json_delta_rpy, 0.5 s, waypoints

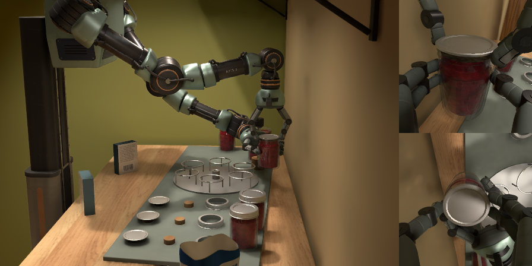R 634 -96 202, 1 0 -100, -100 5 -1, 59, tips 0 -39 145, 12 38 147, -12 38 147. L 632 -94 153, 41 -91 -12, -91 -41 0, 61, tips 0 39 145, 12 -39 146, -12 -40 146. Base. Camera 541 -1708 587, -8 97 -23, 100 8 -1

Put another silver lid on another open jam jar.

{"right": {"position": {"x": 0.2, "y": -0.1, "z": 0.1}, "rotation": {"roll": 0.0, "pitch": 0.1, "yaw": 2.1}, "grip": 0.49, "thumb": {"thumb_x": 0.0, "thumb_y": -2.1, "thumb_z": 0.0}, "index": {"index_x": 0.0, "index_y": 2.0, "index_z": 0.0}, "middle": {"middle_x": 0.0, "middle_y": 2.0, "middle_z": 0.0}}, "left": {"position": {"x": -0.1, "y": 0.1, "z": 0.8}, "grip": 0.37, "thumb": {"thumb_x": 0.0, "thumb_y": -35.7, "thumb_z": -11.1}, "index": {"index_x": 0.0, "index_y": 30.2, "index_z": -7.0}, "middle": {"middle_x": 0.0, "middle_y": 30.7, "middle_z": -7.0}}, "base": {"forward": 0.0, "left": -0.1, "turn_left": 0.0}}
